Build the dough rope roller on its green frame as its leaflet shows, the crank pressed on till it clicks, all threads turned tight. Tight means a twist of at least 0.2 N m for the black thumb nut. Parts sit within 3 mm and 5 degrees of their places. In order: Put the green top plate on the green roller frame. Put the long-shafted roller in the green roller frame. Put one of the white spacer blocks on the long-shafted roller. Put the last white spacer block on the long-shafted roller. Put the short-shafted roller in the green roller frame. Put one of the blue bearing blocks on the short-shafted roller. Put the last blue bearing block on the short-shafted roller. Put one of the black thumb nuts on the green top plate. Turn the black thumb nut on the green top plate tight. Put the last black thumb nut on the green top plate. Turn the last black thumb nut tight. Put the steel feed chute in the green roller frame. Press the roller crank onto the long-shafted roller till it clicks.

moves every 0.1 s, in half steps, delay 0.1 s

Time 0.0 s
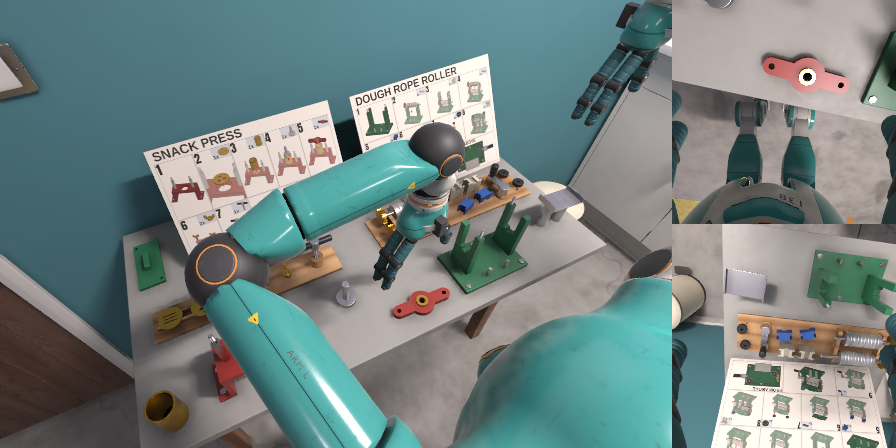C548 R610586393500600499418499443126t500425646i512574647m488574647e660555344 L527634348500600499582501557126t500575645i512426647m488426647e464587311

hold
B500502498
B501506491
B502511482
B502517474
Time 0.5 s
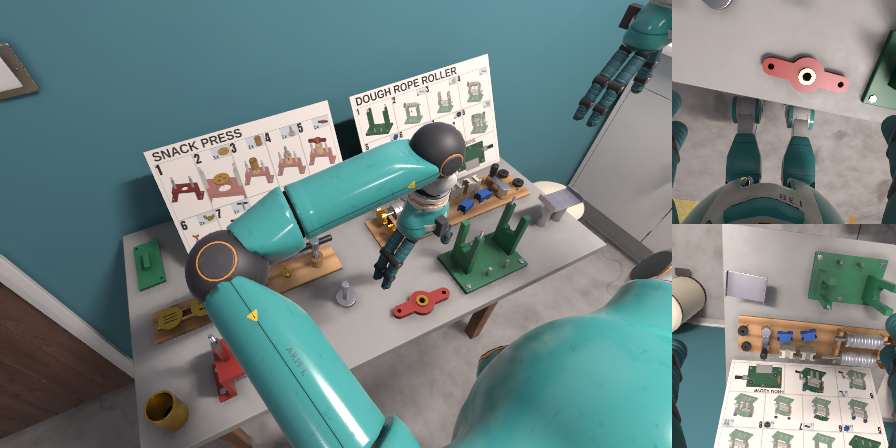C548 R611586392500600499417499445126t500425646i512574647m488574647e660555343 L527634349500600499583501555126t500575645i512426647m488426647e463587312

B503522467
B504527460
B505530454
B506533450
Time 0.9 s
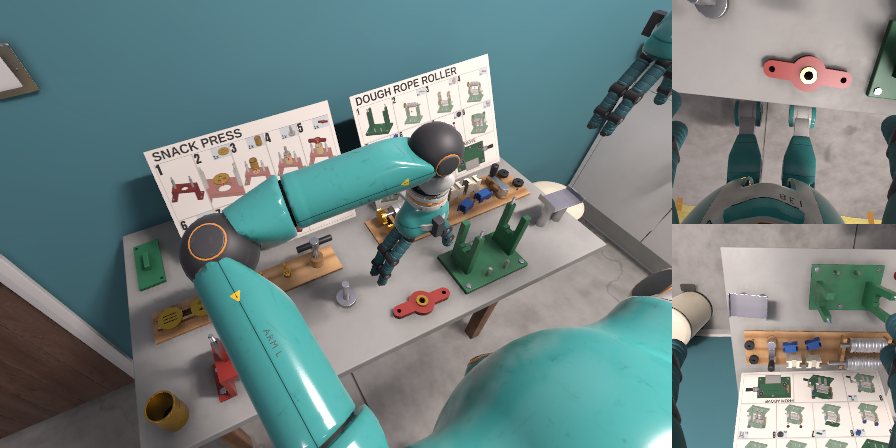C548 R615586383500600499411499454126t500425646i512574647m488574647e658555331 L527634349500600499589501546126t500575645i512426647m488426647e460587319

B506534447
B506535446
B506535447
B505534449
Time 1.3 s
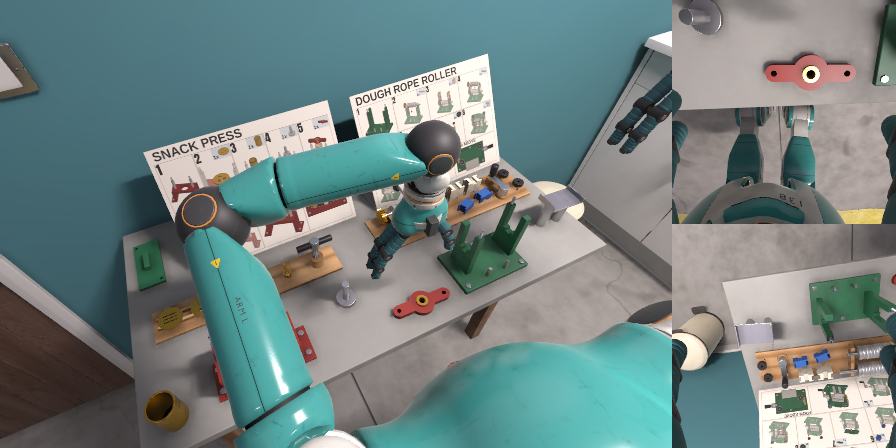C548 R619586369499600499405499469126t500425646i512574647m488574647e653555311 L526634350499600499595501531126t500575645i512426647m488426647e455587331

B505531452
B505528456
B504525462
B503520468
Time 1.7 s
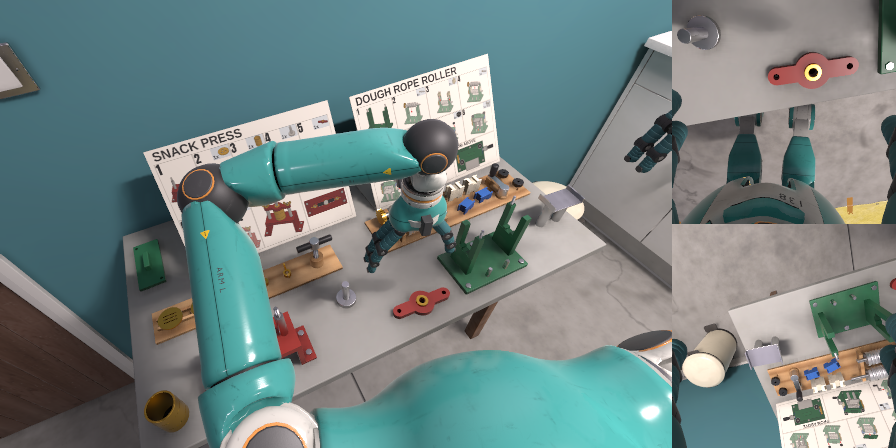C548 R620586357499600500402499483126t500425646i512574647m488574647e645555293 L526634351500600500599501517126t500575645i512426647m488426647e453587342

B502515476
B501510485
hold
hold
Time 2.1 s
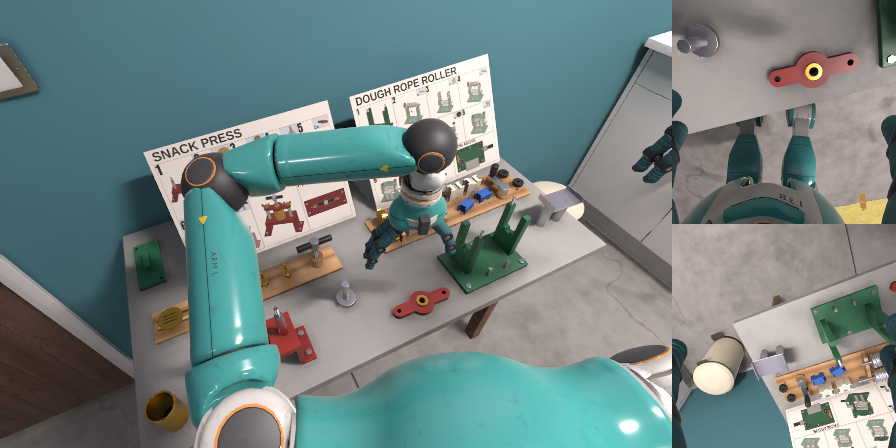C548 R620586351500600500401500489126t500425646i512574647m488574647e641555285 L525634351500600500599500511126t500575645i512426647m488426647e452587348

hold
hold
hold
R490502509510512516500t500503500i500497500m500497500e530526503 L467496506500482500500t500497500i500503500m500503500
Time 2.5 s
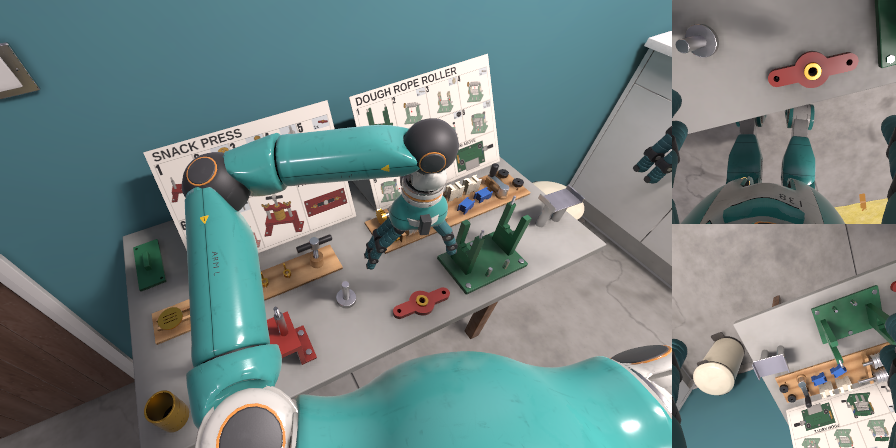C548 R620586351500600499401499489126t500425646i512574647m488574647e641555285 L526634351500600500599501511126t500575645i512426647m488426647e452587348

R480508520519524534500t500512500i500489500m500489500e553550499 L433494513500462500500t500488500i500512500m500512500
R463516532522532554500i500488500m500488500e560562493 L416492517500452500500t500488500i500512500m500512500
R444524541522534569500t500510499i500489499m500489499e555564482 L410490519500448500500t500489500i500511500m500511500
R434532548520524578500t500507499i500490499m500490499e547562474 L409490517500448500500t500493500i500511500m500511500
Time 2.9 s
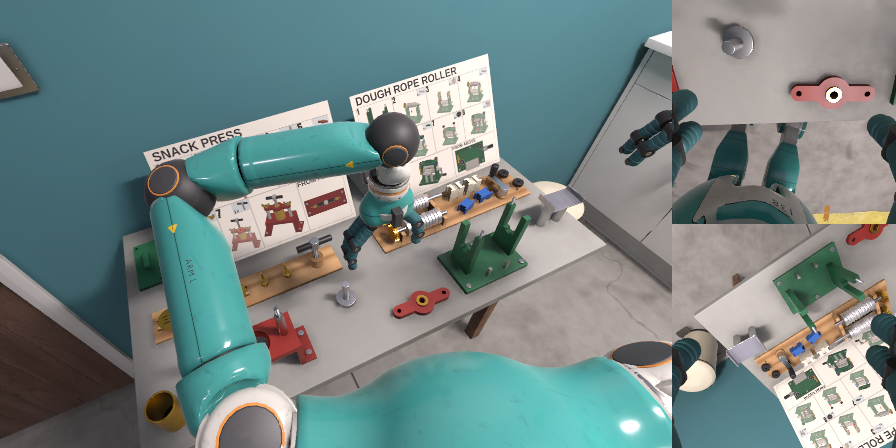C548 R611589358465592519407463508107t500437646i512561647m488561647e652567282 L509632355500600500590500543107t500563646i512439647m488439647e436586342

R427542552519512582500t500506500i500489500m500489500e527540468 L411492516500450500500t500494500i500511500m500511500
R425546554521506581500t500506500i500488500m500488500e518532475 L414492518498452500500t500495500i500511500m500511500
R424544557526506578500t500506500i500487500m500487500e522540490 L413492516498450500500t500494500i500511500m500511500
R422540559531506575500t500507500i500488500m500488500e524542514 L413494514500448500500t500493500i500511500m500511500
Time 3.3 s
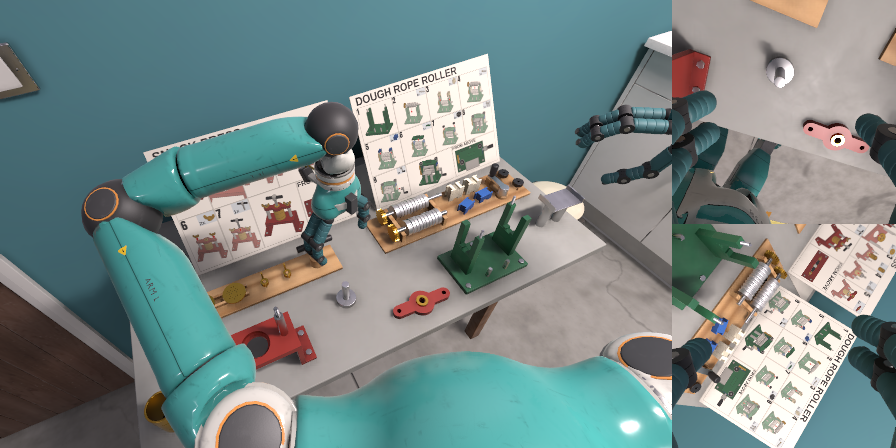C548 R596597369426558533440420505089t500443646i512550647m488550647e657574278 L492630358500600499571500570090t500557646i512450647m488450647e424586334

R421534562530512560500t500508500i500488500m500488500e524542537 L414494510500448502500t500492500i500511500m500511500
R421528562522520546500t500509500i500488500m500488500 L417496505500448502500t500491500i500511500m500511500
R421524555517520535500t500509500i500488500m500488500 L422500501500452500500t500491500i500512500m500512500
R432522542507516519500t500509500i500495500m500495500 L435502498500460500500t500491500i500512500m500512500
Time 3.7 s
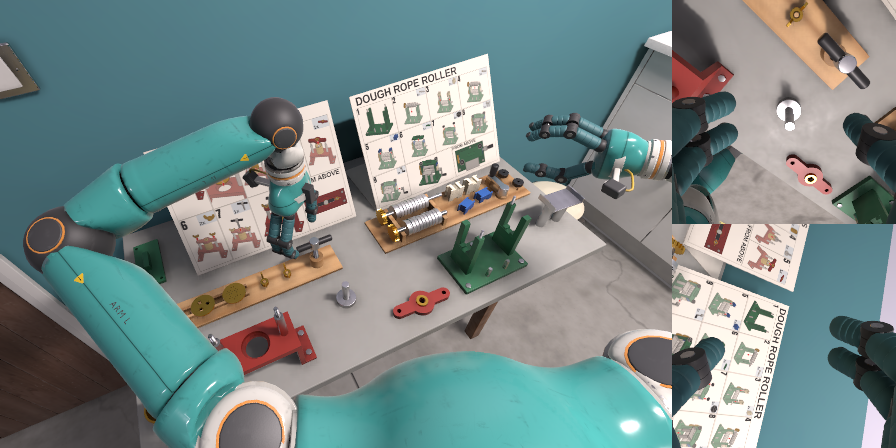C548 R578602383414516549477403492066t500453646i512536647m488536647e662584286 L473629360500600500538500592068t500547646i512462647m488462647e412586323

R443520529499510504500t500509500i500495500m500495500 L451502496500468500500t500492500i500512500m500512500
R450518523496508501500t500512500i500498500m500498500 L458500496500472500500t500489500i500507500m500507500
R451514525496508501500t500503500i500496500m500496500 L458502496498472500500t500488500i500506500m500506500
R453512525496508501500t500502500i500499500m500499500 L460502496499474502500t500488500i500504500m500504500
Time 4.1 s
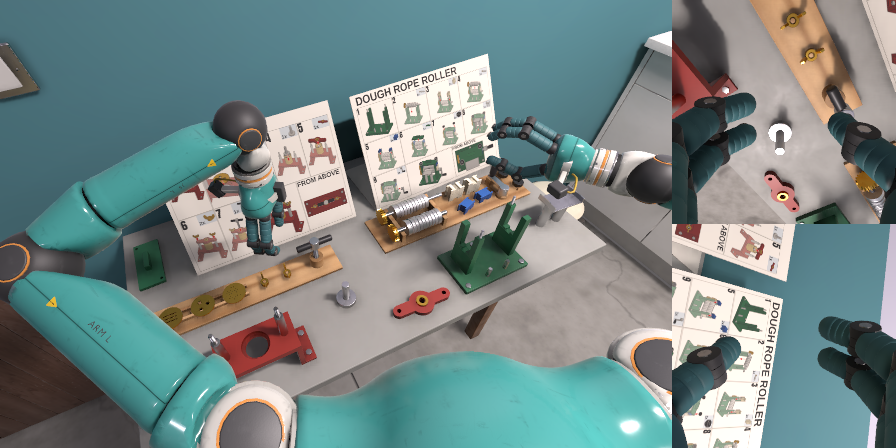C548 R566607390418512555482402494049t500464646i512530647m488530647e663589300 L462629359501600500514500599045t500536646i512474647m488474647e405587314

R465508517t500504499i500497499m500497499 L472502497500482502500t500494499i500502499m500502499
R479506507498502499500t500518496i500489497m500489497 L484500496500490500500t500491498i500509498m500509498
R486506503498502499500t500503500i500501500m500501500 L491500496500492500500t500496500i500501500m500501500
R486504502497502497500t500505500i500497500m500497500 L491500498500492500500t500491498i500506499m500506499
